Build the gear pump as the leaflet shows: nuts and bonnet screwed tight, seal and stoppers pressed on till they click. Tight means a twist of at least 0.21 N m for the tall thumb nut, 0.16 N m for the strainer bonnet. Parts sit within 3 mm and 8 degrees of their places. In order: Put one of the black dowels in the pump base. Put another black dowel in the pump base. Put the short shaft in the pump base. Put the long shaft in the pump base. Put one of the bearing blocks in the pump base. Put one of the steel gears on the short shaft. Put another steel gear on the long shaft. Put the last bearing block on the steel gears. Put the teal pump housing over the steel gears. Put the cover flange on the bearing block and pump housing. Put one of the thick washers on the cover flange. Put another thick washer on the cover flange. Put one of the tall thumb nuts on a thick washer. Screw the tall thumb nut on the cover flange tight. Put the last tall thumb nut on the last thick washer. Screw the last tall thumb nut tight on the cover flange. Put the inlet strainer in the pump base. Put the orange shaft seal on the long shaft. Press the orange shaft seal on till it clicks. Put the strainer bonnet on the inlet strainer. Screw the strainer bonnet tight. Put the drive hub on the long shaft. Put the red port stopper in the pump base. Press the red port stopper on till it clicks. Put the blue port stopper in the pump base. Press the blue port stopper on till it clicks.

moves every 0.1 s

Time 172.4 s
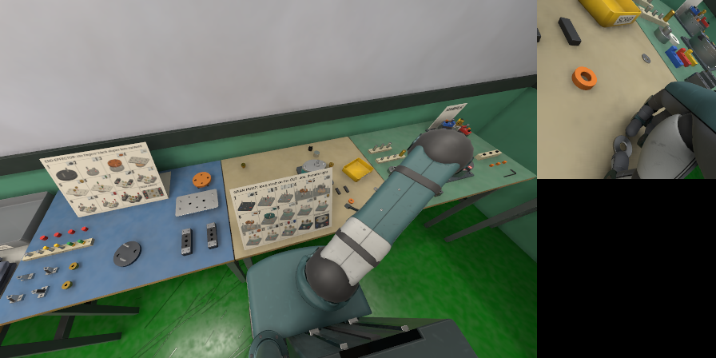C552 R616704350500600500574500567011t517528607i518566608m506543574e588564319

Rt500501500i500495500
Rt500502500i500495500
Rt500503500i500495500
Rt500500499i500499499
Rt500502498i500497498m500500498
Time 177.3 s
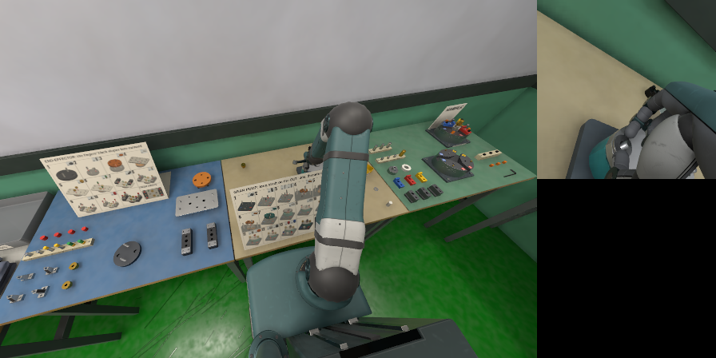C552 R551687416500600500513500599009t517529607i518563608m506544564e545561339

Rt500500499i500500501
Rt500498500i500502500
Rt500495500i500505500
Rt499492501i499508499m500499503
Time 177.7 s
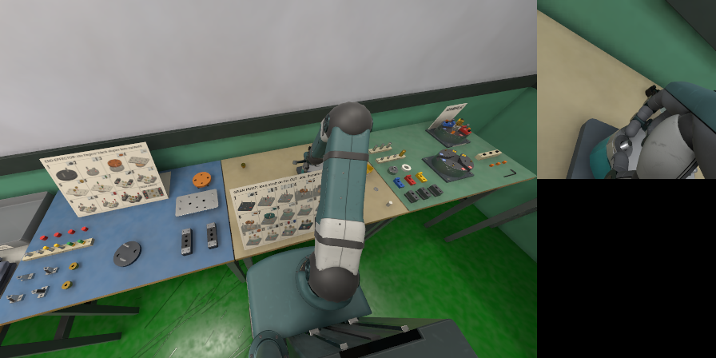C552 R551687416500600500513500599014t517526607i518566608m506544564e545561339

Rt499495500i498509500m500499506
Rm500500506
Ri499504500m500500506
Rm500500504
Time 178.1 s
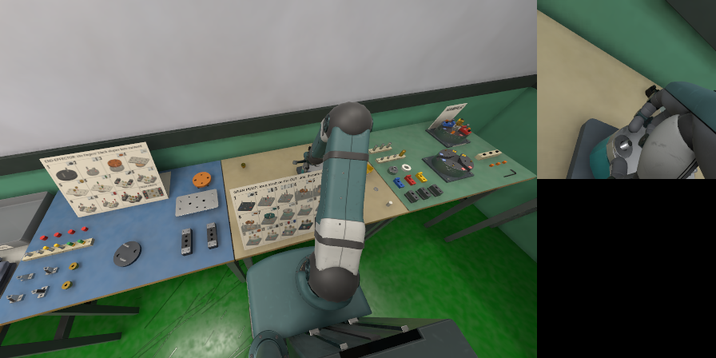C552 R551687416500600500513500599021t516522607i516573607m506543572e545561339

Rm500500503
R500496500i499500500m500500502
R500490500i500499500
R506481499500501500500i500498500
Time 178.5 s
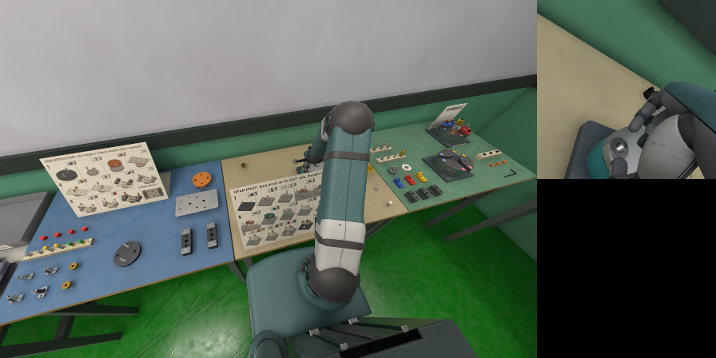C553 R552684416500600500514501599021t516522607i516573607m506543574e545560338

R517471496500503500500i500497500
R530470492500506500500
R541477488500508500500
R549485487500510500500
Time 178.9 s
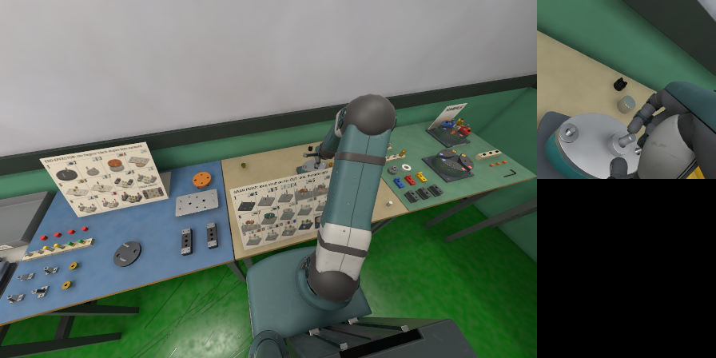C552 R566673412500600500524500597020t516522607i517571607m506543574e549552330

R552491486500510500500
R553496485499510500500
R554499485500511500500
R554501486500511500500
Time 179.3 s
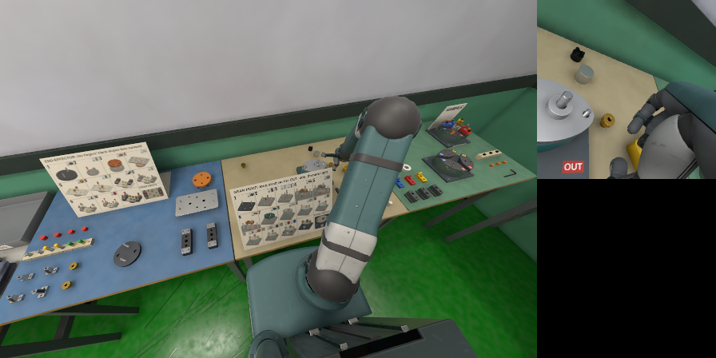C553 R588671406499600500539500592020t516522607i517571607m506543574e558551326

R554503485500510499500
R554505485500510499500
R554507485500510500500
R554509485500510500500
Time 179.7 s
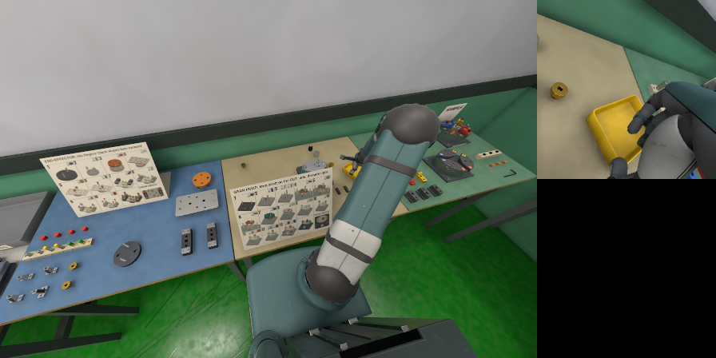C552 R611674400499600500553501585020t516522607i517571607m506543574e567554325

R553511484500510500500
R552512484500509499500
R551514485500509499500
R550519486500508499500
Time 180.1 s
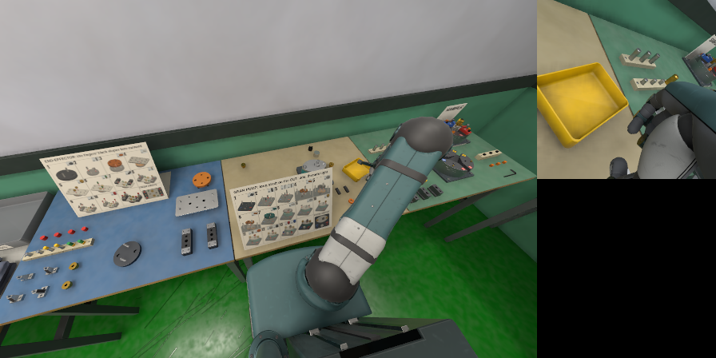C552 R633680394499600500564501576020t516522607i517571607m506543574e578560324

R548524486500508499500
R540527488501507499500
R528528492501504499500
R515522495500502499500
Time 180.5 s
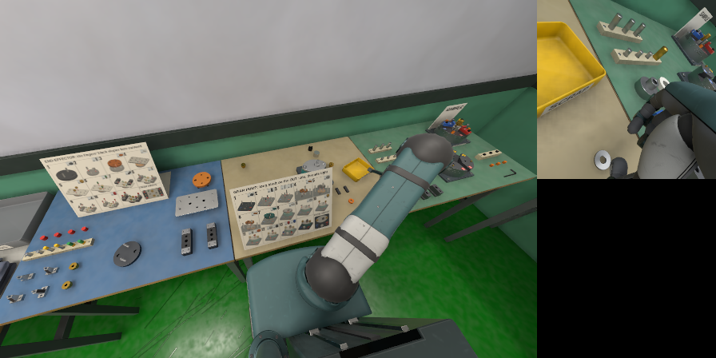C553 R647691390500600500570500571020t516522607i517571607m506543574e588571325

R506510497
hold
hold
hold
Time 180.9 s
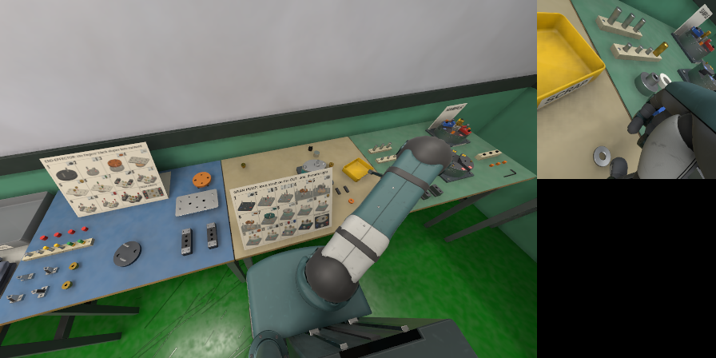C552 R648693390500600500571500571020t516522607i517571607m506543574e590573326

R500509501
R500518501
R500523501
R500522500
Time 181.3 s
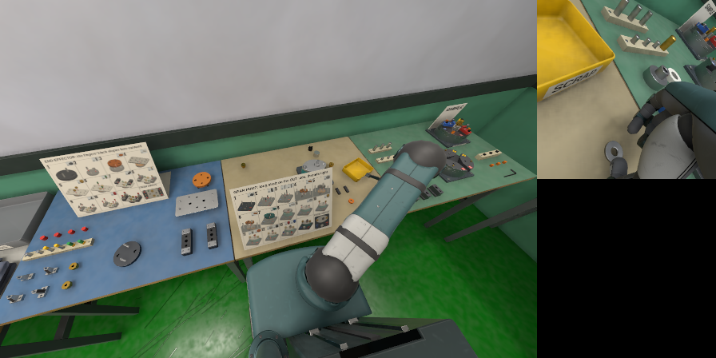C553 R648700390500600500571500571020t516522607i517571607m506543574e591578327

R499516500
R499509500
R500504500
hold
Rt500501500
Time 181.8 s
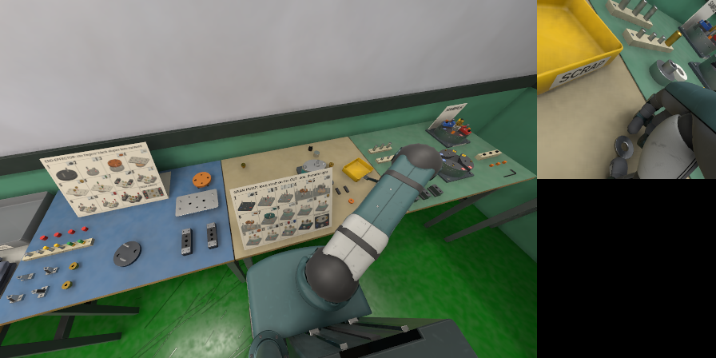C552 R648704390500600500571500571019t517522606i517571607m506543574e592582329

hold
Rt501504500i501496501
Rt501505500
Ri501495501
Rt500503500i500495500
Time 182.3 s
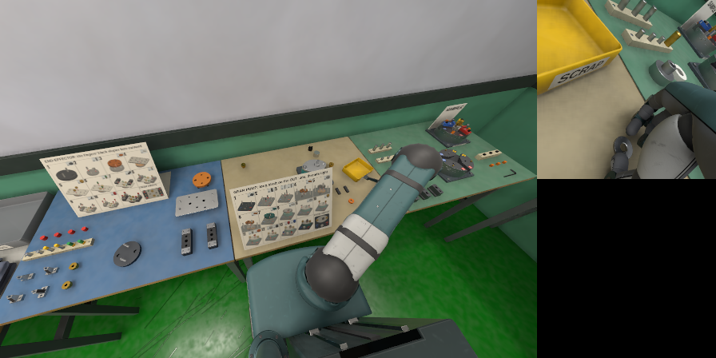C552 R649704390500600500571499571013t517527607i518567608m506543574e592582329

Ri500495500
Rt500502500i500495500
R499501499t500502500i500495500
Rt501503500i501495500
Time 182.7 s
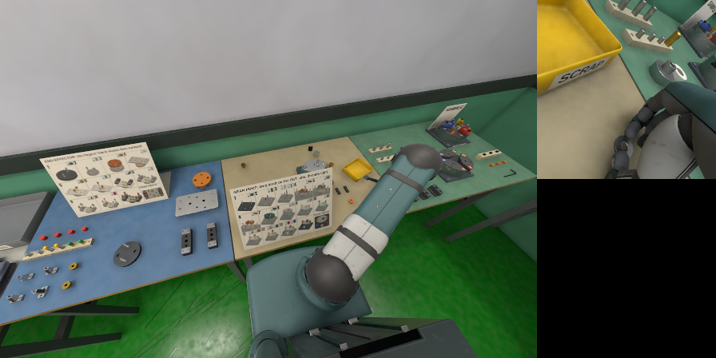C552 R648704390500600500571499571009t517529607i518563608m506543574e592582328

Rt500500499i500499499
Rt500502498i500497498m500500497
hold
Rt501504499i501496499m500500497
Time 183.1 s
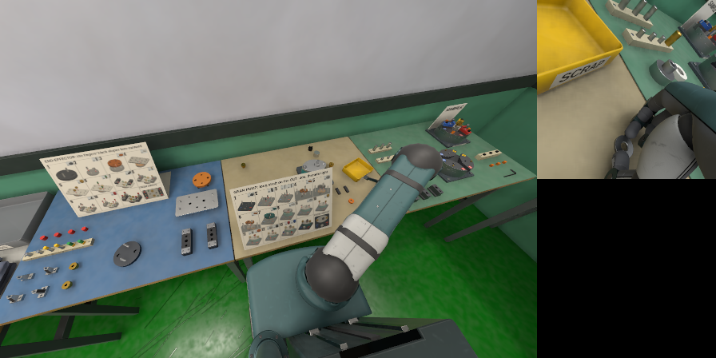C552 R648704390500600500571500571009t517529606i518563607m506543572e592582329

Rm500500497
Rt500503499m500500497
Rm500500497
hold
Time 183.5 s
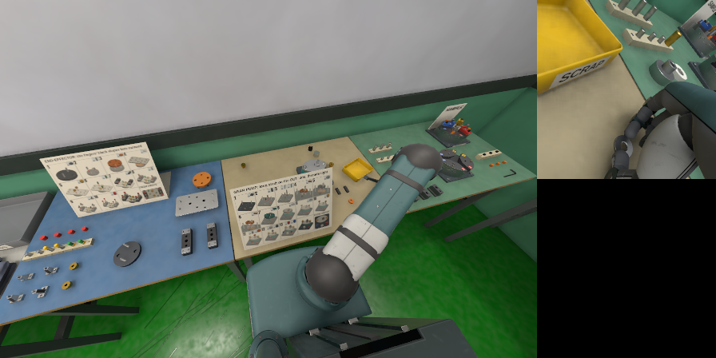C552 R648704390500600500571500571009t518529607i518563608m506543568e592582329

R500496500m500500497
R499490501
R493482504500499500500
R484476507500497500500m500501498
